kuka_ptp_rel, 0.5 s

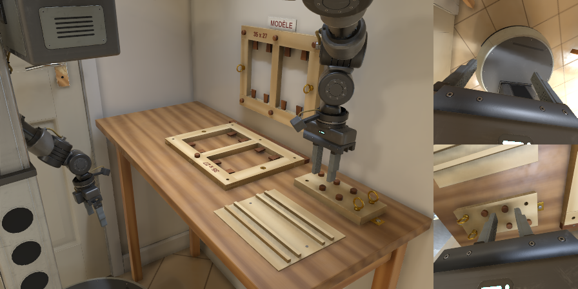R joints 86 56 -122 91 -55 -2 -49, 472 -469 866, 0 0 -100, 12 99 0, 35. L joints -30 -4 -3 77 -4 -41 3, 139 172 540, 11 -15 -98, 0 -99 15, 110. Torso joints 832. Base. Camera -198 -891 1270, 58 71 -41, 77 -63 0

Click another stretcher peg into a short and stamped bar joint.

R: PTP_REL {A1 -1.67, A2 -0.73, A3 0.02, A4 -1.57, A5 1.37, A6 -0.05, A7 -0.61}
